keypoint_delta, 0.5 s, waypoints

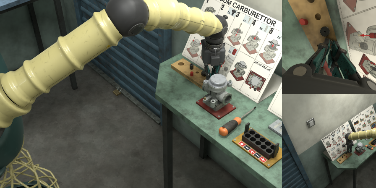R 224 1013 1260, -1 100 0, 100 1 3, 8. Camera 1051, -3 65 76, 100 5 0

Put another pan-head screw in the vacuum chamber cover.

R499460495510500505494500496
